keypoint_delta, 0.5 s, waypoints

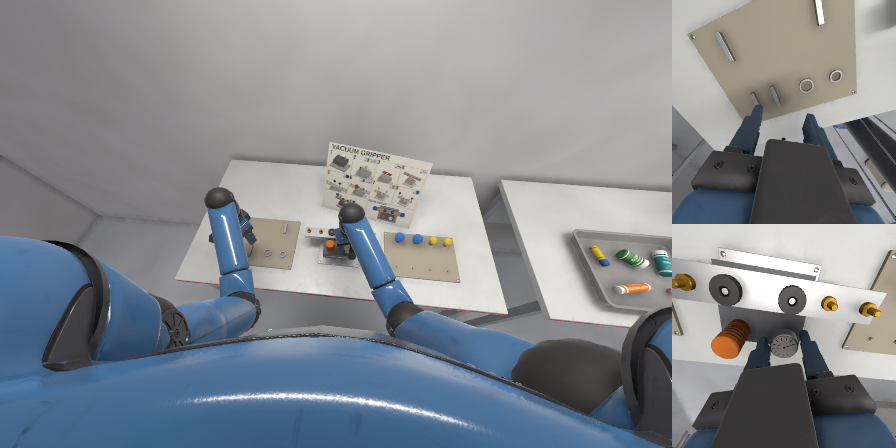R 46 784 365, 0 100 0, 97 0 22, 44. L -338 751 397, 0 100 0, 81 0 -58, 59. Base. Head 6 59. Camera 894, 0 86 51, 100 0 0

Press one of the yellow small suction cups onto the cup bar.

R511476502497501496504500503 L500500500 B500500500
